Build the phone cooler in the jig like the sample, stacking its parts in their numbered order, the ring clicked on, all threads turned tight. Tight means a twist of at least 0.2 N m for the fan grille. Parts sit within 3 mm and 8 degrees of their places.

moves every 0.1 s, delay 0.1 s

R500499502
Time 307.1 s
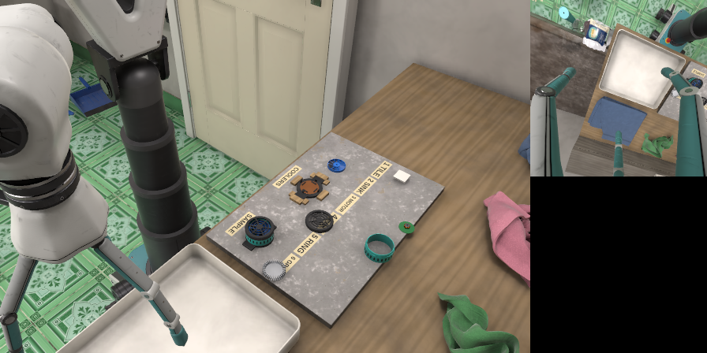C544 R452622321500600500576500565175t500404700i583548700m417548700e362555339

B499504500
B497516500
B494531500
B492545500
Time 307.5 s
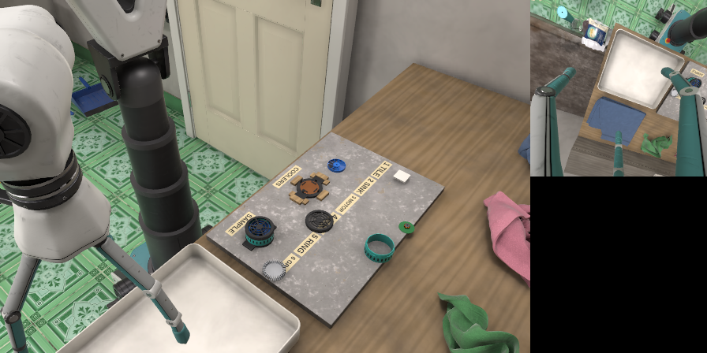C544 R453623323501600501576499565175t500404700i583548700m417548700e364555341

B491554500
B490557500
B490553500
B491545500
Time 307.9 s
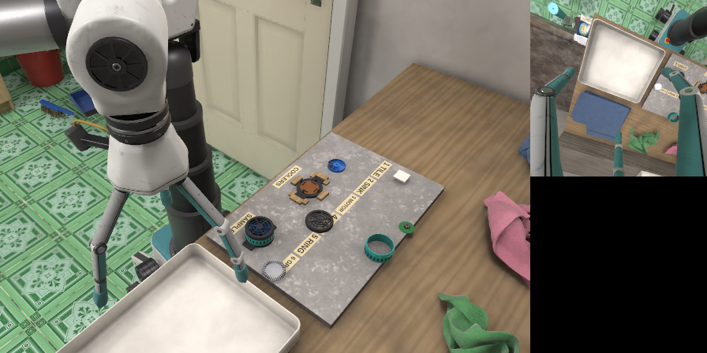C544 R473621347499600500575501566175t500404700i583548700m417548700e383554362

B493533500
B496518500
hold
hold
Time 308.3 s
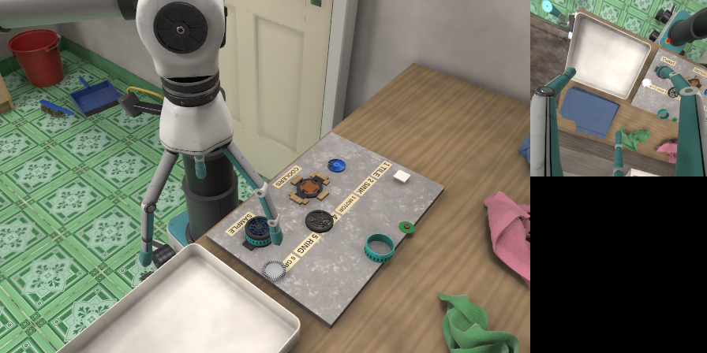C544 R479621355499600500576501565175t500404700i583548700m417548700e387555371

hold
hold
hold
hold
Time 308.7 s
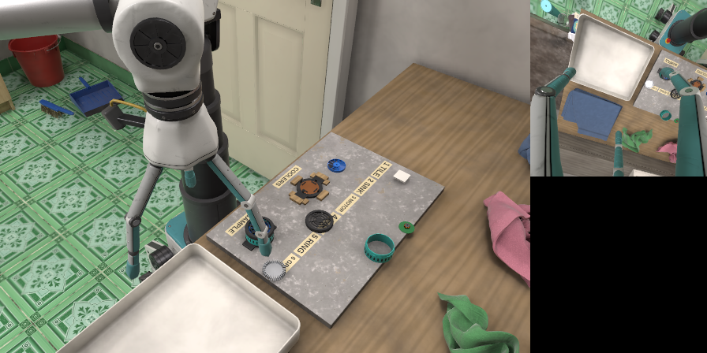C544 R475623352500600501576499565175t500404700i583548700m417548700e386555370

hold
hold
hold
hold
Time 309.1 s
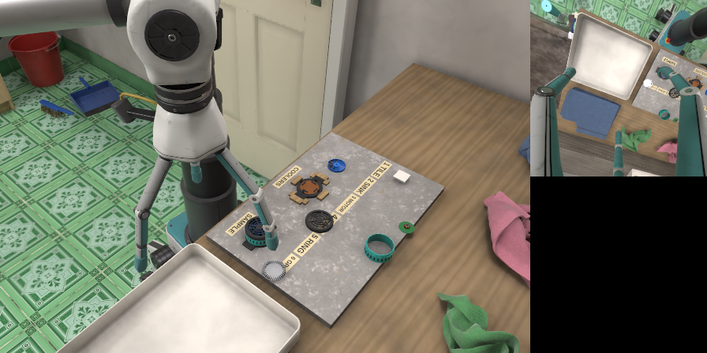C544 R477622353500600500576500565175t500404700i583548700m417548700e388555370

R505502507t500501500i499499500m501499500 B500500500
R513506514500499500500t500507500i494497500m506497500
R524512525t500512500i490494500m510494500
R533516533500498500500t500511500i490495500m510495500
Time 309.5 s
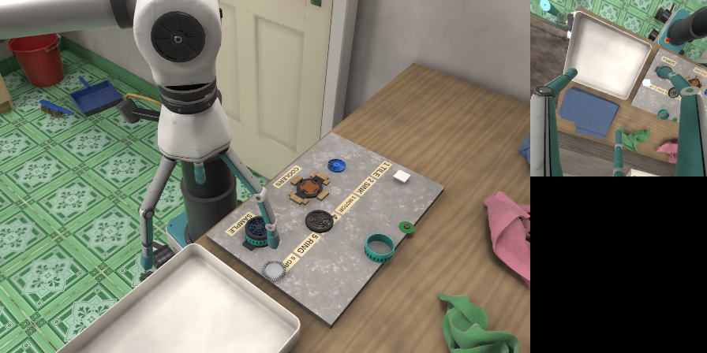C544 R481624356500600500575500566164t500412700i577544700m423544700e390555369

R540520540t500511500i491495500m509495500
R545523544500498500500t500511500i491495500m509495500
R547525547t500511500i491494500m509494500e545512491
R548525548500498500500t500511500i491494500m509494500e547510492
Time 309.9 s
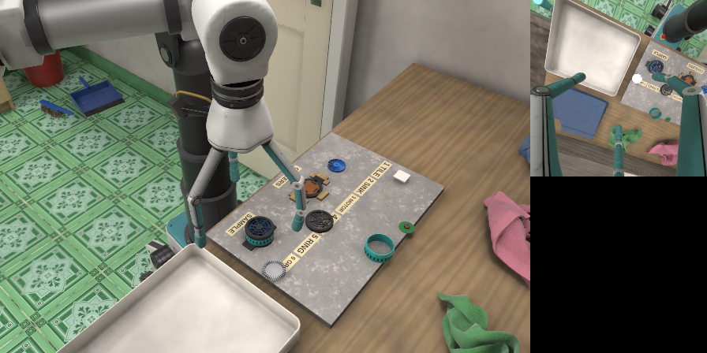C544 R492630367500600500574500567139t500425700i566538700m434538700e399558367

R548525549t500511500i491494500m509494500
R548525548500498499500t500511500i490495500m510495500
R548525548500498499500t500511500i490495500m510495500
R548526548t500511500i490495500m510495500
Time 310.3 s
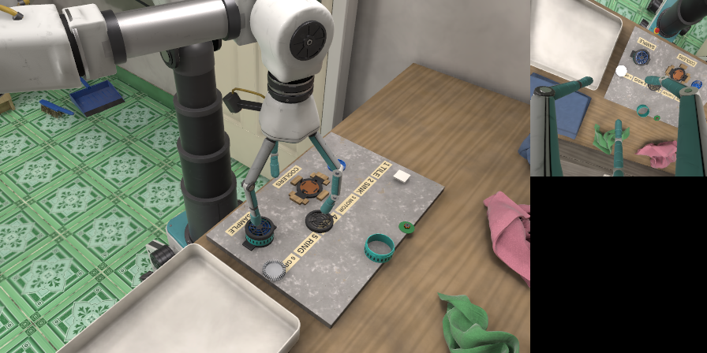C544 R508639382499600500573500569110t500440700i554531700m446531700e417562364

R548526549500498499500t500511500i490494500m510494500
R548525548t500512500i490494500m510494500
R548525548500498500500t500512500i490494500m510494500e557517513
R548525548500498500500t500505500i490494500m510494500e557515516
